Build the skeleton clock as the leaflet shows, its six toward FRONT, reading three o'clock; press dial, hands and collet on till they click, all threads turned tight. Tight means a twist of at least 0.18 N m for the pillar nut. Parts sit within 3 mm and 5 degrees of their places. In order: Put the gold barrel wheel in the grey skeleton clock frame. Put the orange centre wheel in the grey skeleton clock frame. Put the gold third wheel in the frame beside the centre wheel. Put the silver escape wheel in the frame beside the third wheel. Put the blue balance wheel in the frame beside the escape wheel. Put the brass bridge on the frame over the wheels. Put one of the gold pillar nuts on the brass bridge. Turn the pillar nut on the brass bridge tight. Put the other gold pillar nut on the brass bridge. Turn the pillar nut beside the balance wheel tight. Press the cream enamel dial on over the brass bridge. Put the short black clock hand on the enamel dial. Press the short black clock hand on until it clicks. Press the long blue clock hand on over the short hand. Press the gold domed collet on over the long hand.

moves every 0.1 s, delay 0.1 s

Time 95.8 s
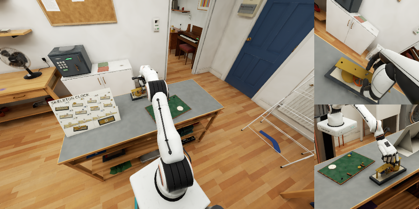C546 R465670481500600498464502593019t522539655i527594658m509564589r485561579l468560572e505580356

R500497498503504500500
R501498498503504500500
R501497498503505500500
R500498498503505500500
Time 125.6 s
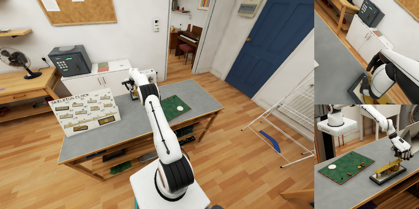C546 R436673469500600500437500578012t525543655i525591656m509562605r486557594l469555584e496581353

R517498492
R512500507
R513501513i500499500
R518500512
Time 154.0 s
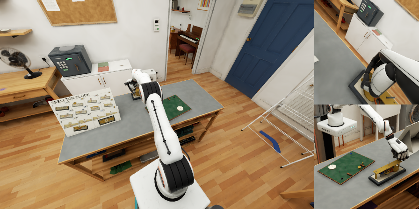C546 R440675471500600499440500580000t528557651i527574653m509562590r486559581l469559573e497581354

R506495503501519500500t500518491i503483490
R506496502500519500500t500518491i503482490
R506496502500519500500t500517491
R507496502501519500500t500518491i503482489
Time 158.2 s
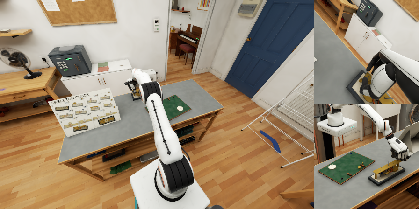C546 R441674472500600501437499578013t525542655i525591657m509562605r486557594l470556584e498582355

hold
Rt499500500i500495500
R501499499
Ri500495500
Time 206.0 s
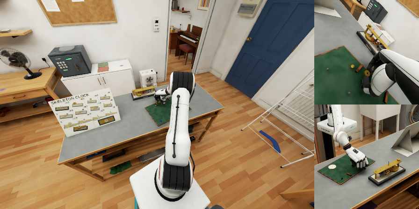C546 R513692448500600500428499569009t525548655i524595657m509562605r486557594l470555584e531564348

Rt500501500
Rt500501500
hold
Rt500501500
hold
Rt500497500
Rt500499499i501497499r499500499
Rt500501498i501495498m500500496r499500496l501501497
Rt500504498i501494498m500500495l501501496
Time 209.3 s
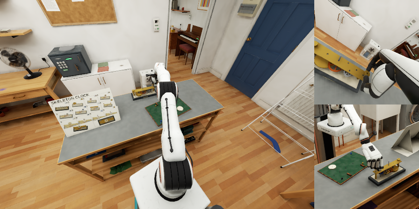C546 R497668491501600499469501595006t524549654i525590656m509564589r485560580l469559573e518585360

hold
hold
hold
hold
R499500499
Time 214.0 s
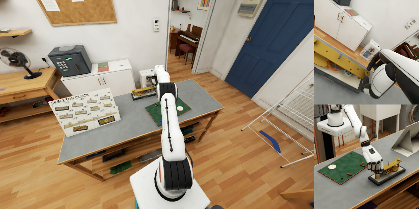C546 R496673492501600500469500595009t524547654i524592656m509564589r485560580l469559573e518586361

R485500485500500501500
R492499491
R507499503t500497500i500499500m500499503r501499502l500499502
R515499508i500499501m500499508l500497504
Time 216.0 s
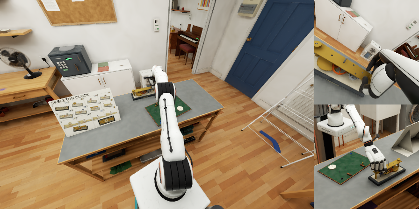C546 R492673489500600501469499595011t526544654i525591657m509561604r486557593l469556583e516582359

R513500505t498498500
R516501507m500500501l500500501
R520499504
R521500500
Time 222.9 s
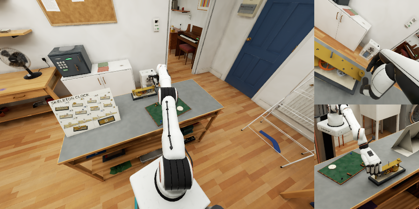C546 R500674497500600499469501595012t524542655i525590657m509562605r486557594l469555585e520599365

R486497491
R482497491
R479498494t504502500
R478498497t505505499
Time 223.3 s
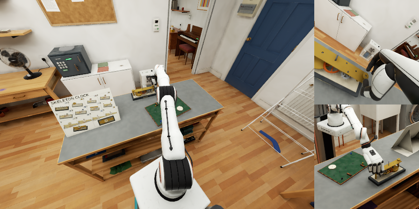C546 R494673495500600500469500595019t521536656i525591657m509562606r486557594l469555585e517593363

R485499494t505508498
R498499483t502507498
R507498476t500502499
R512497486t499499500
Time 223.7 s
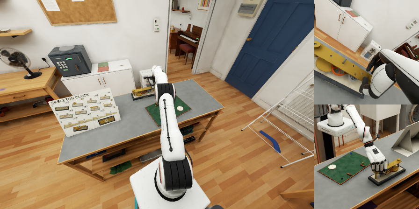C546 R491673489500600500469500595011t526544654i525591657m509562606r486557594l469555585e516583359

R514499501
R516501507t499498501
R519500506t499499500
R521499502
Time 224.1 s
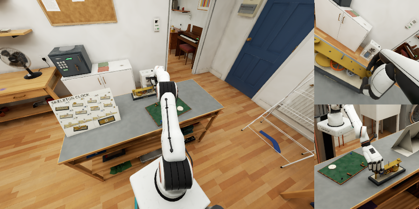C546 R497673491500600500469500595014t525542655i524594657m509562606r486557594l469555585e519585360

R518500499i500496499
R509499506
R498498515
R493500519
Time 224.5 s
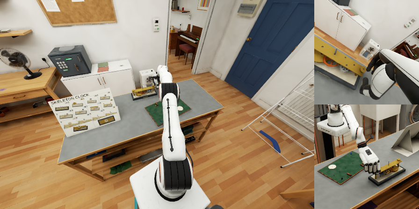C546 R501673495500600500469500595013t524542654i525591657m509562605r486557594l469555585e520591363

R491500511i500501500
R489499498
R486497491
R482497490t502501500
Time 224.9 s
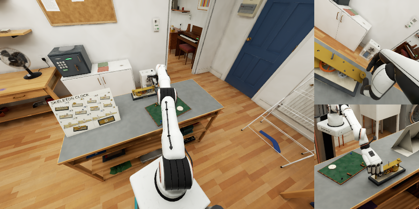C546 R497674496500600500469500595015t521540655i525592657m509562606r486557594l469555585e518595364

R479498494i500499500
R478498498t505505499
R486499493t504508498
R499498482t502508498
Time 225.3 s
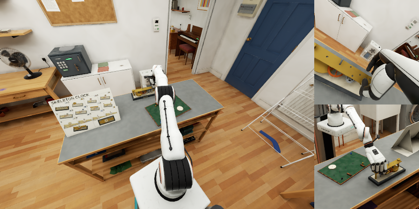C546 R490674494500600500469500595013t525542655i525591657m509562606r486557594l469555585e516591362

R509497476t500502500
R512497488t499499501
R513500502
R515501507t499498500
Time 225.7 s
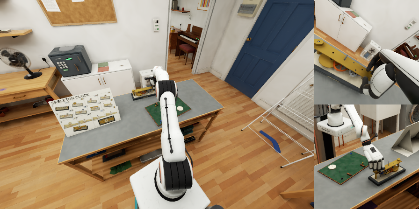C546 R494673490500600501469499595012t525543655i525591657m509562606r486557594l469555585e517583360

R520500505
R522499501
R518500500
R508499507i500496498
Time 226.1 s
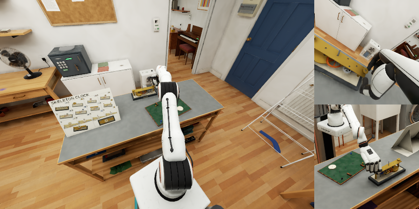C546 R501673491500600500469500595013t525542655i524592657m509562606r486557594l469555585e520585360

R497499516i500498499
R492500519
R491500509i500500501
R489499496
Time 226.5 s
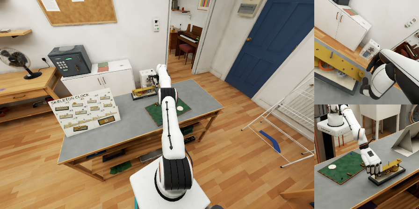C546 R499674497500600499469501595013t524542655i525591656m509562605r486557594l469555585e519599365

R486497491
R481498491
R479498494t504503499i500500499
R478498498
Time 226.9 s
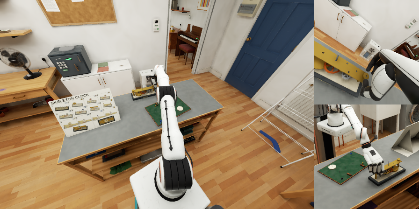C546 R493674495500600500469500595019t523536656i525591657m509562605r486557594l469555585e517593363

R485498501t504508498
Rt502507498
Rt500501500
Rt499499500
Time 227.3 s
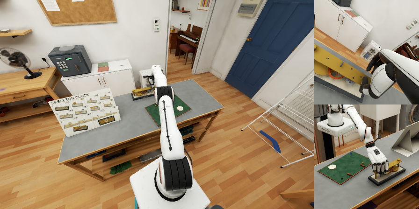C546 R489674495500600500469500595010t526545654i525591656m509562605r486557594l469555585e515594363

Rt498498501
hold
R501499495
R504499485t500499500
R508498475
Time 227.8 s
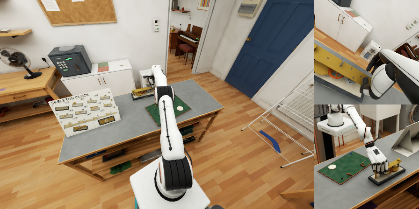C546 R490674494500600500469500595012t524543655i525591656m509562606r486557594l469555585e515589361

R510497481
R512498497
R515501506
R519501507
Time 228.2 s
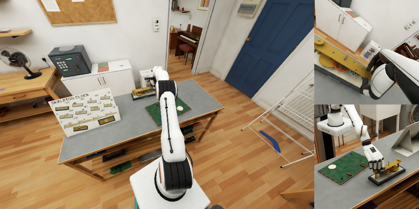C546 R494673489500600501469499595013t525542655i525592656m509562606r486557594l469555585e518583360

R522500503
R521499500i500496499
R507500500i500494499
R486499504
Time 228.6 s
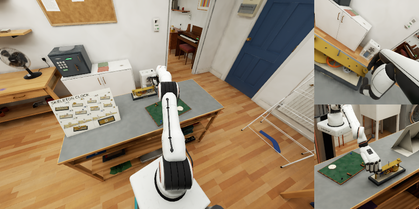C546 R502673491500600500469500595014t525542655i524592657m509562606r486557594l469555585e520585360

R479499506i500499500
R487499502
hold
R500498499
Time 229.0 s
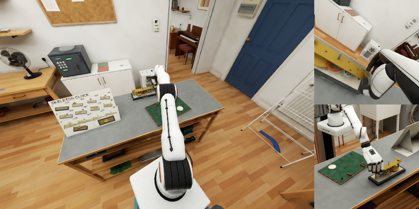C546 R496674493500600500469500595013t525542655i525591657m509562605r486557594l469555585e518588362

hold
R503499505
R509499513
R512500515
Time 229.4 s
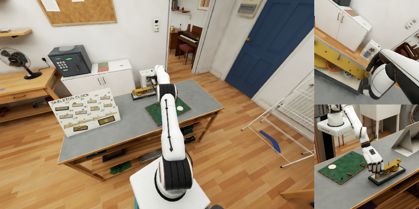C546 R497673495500600500469500595014t525540655i525591657m509562605r486557594l469555585e519594364

R503500505t500504499
R491499494t500504499
R483497490t501503499
R479498492t503504499
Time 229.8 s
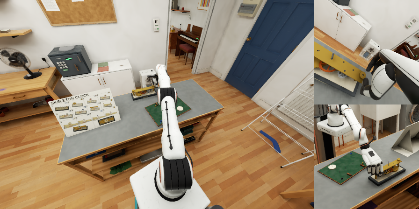C546 R497674496500600500469500595015t521540655i525591657m509562605r486557594l469555585e518594363

R478498496t504506499
R480498497t505509498
R492498488t504510498
R504498477t502506498
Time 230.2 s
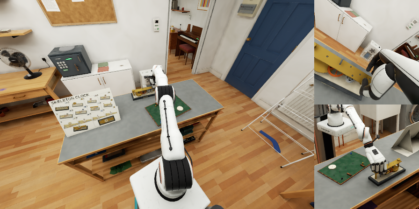C546 R490674494500600500469500595011t525544654i524591657m509562605r486557594l469555585e516589362

R511497480t499499500
R512498495t498496501
R514500506
R518501507
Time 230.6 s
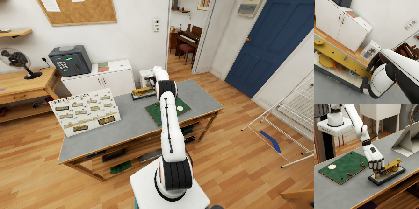C546 R494673489500600501469499595011t525544654i525591657m509562605r486557594l469555585e517584360

R522500503i500499500
R521500499i500497499
R513500503
R501499512i500496499
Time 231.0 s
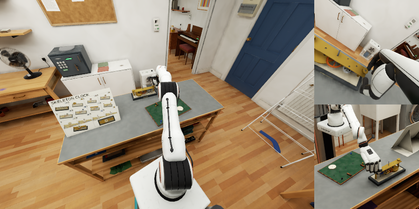C546 R502673491500600500469500595013t524542655i524592657m509562606r486557594l469555585e521586361

R493499519i500499500
R492500515
R490499503i500501500
R487498493
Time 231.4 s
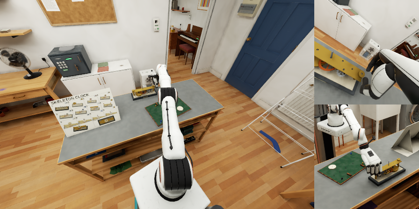C546 R499674497500600499469501595012t524542655i524591657m509562605r486557594l469555585e519598365

R483497490
R479499492
R477499495t506503499
R481499497t509506498
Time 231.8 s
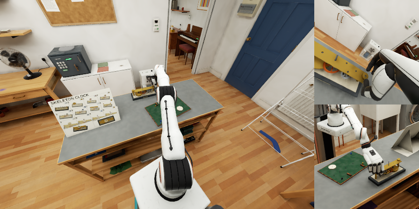C546 R494674495500600500469500595020t518535656i525591657m509562606r486557594l469555585e516593363

R502498495t507509497
R520498492t502504499
R517497494t498500501
R506498498
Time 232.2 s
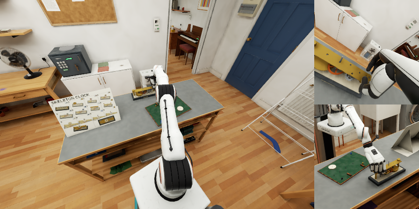C546 R495673493500600500469500595012t528543654i525591657m509562606r486557594l469555585e518589362

Rt497499500
Rt498500500
hold
R500498498t499500500
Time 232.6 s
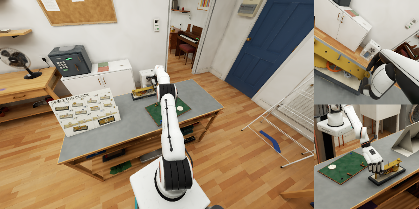C546 R496674493500600500469500595013t524542655i525591657m509562606r486557594l469555585e518589362

R495499490
R488499481
R491498485t501500500
R504498499i500499500
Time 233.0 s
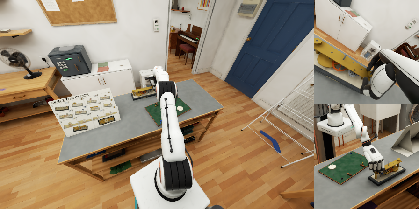C546 R493673488500600501469500595013t524542655i525592657m509562606r486557594l469555585e517582359

R515499507
R520500507
R526499505
R531498503i498503501
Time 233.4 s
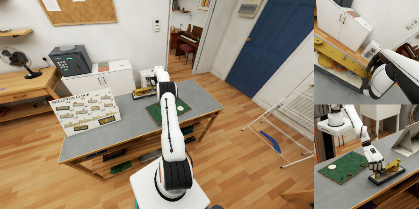C546 R496673490500600500468500595013t524542655i526591656m509562606r486557594l469555585e519584360

R527499508
R512500515
R495501519i500497500
R490500516i500498500
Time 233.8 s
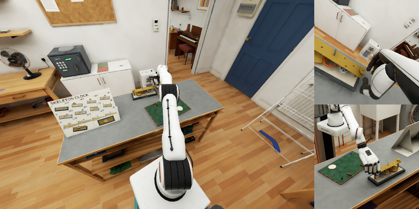C546 R501673496500600500468500595013t525542655i524592657m509562605r486557594l469555585e520595364

R489499502
R487498492
R482498490
R478499492t506503499
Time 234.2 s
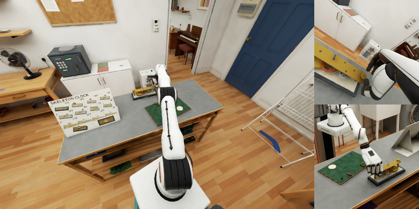C546 R497673496500600500468500595016t517539655i524591657m509562605r486557594l469555585e518594364

R474499495t509504499
R482498498t508509498
R504499495t504508498
R521498492t500501500
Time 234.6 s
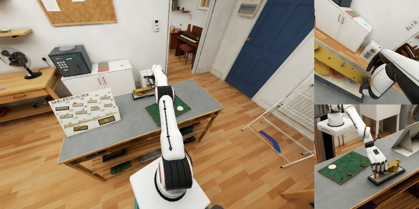C546 R492674494501600500469500595011t527544654i524591657m509562605r486557594l469555585e516592362

R517497494t498498500
R506498497t496498500
Rt497499500
Rt497499500
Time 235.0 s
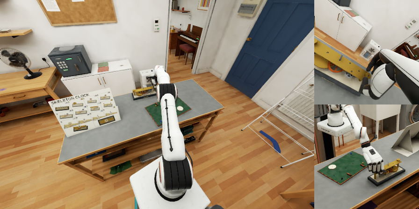C546 R496674493500600500469500595013t525542654i524591657m509562605r486557594l469555585e518588362

Rt498500500
hold
R502499499
R504499498t500501500
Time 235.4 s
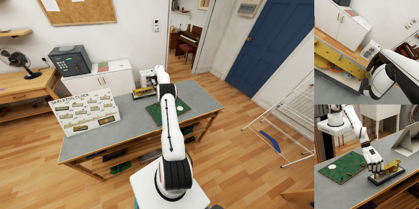C546 R496673493500600500469500595014t523541655i524591657m509562605r486557594l469555585e518588362

R504499498
Rt501501500
R500499499t501500500
hold
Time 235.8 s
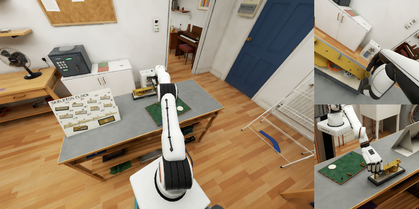C546 R497674493500600500469500595013t524542655i524591657m509562605r486557594l469555585e519588362

Rt500501500i500498499
Rt501504500i501494500
hold
Rt500499500i500495500
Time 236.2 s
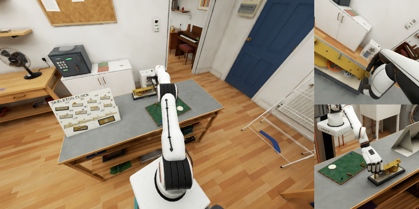C546 R497674493500600500469500595009t524544655i525587657m509562605r486557594l469555585e519588362

Rt500501499i500498499
Rt501510495i502490494m500500497r500501497l501500498
Rt502520491i503482490m500499495r500500496l501501496
Rt503523490i504479488r500500496
Rm500500495r500500496l501501496
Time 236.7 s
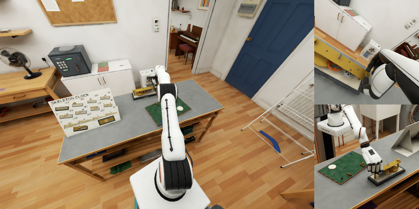C546 R497674493500600500469500595006t523546653i525585656m509561601r486557590l470556581e519588362

Rt504522490i504479489m500500495r500500496l501501497
Rr500500496l501501497
Rt504522490m500500496r500501496l500501497
Rm500500496r500501496l500501497
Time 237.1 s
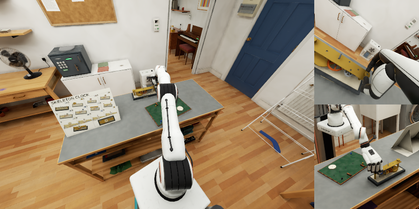C546 R497674493500600500469500595006t524546654i525585656m509561596r486557586l470558577e519588362

hold
Rm500501496r499501496l500501497
hold
hold
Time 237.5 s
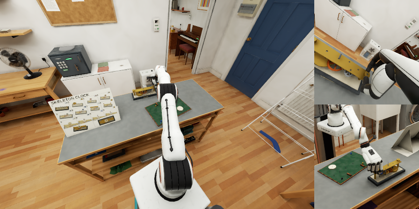C546 R497674493500600500469500595006t524546654i526585656m509562591r486558581l469559574e519588362

Rm500502498r500502498l500501499
hold
R500497498
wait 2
R500497498500508500500
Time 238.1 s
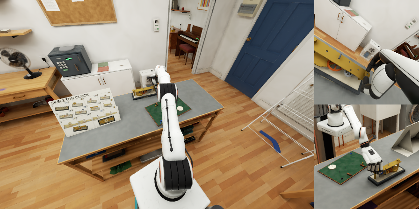C546 R497674493500600500469500595007t524546654i526585656m509564589r486560580l469560573e519588361

R500497498500516500500
R500497498500520500500
R500497498501520500500
R501497498501519499500
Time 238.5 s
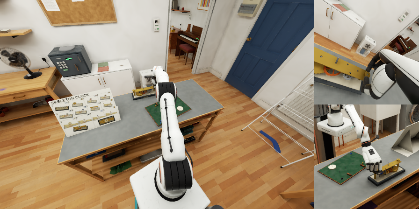C546 R497674492499600500491500600007t521546654i526585656m509564589r486560580l469560573e515584359

R501497498500520499500
R502497498500520499500
R503497497500520499500
R504497497500519499500
